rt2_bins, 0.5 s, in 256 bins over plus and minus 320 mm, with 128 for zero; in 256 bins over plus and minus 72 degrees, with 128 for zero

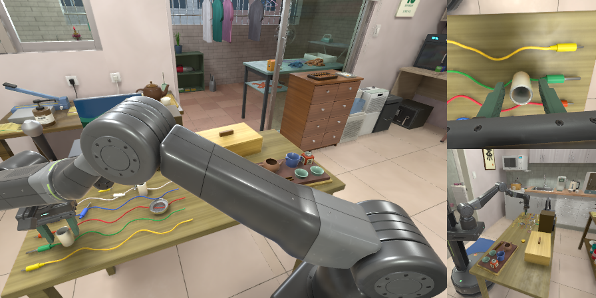R 643 445 43, 0 0 -100, 25 97 0, 50. Base. Camera 71 342 574, 65 -54 -54, -63 -77 1

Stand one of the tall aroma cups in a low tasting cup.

0 128 128 128 128 128 128 183 128 128 128
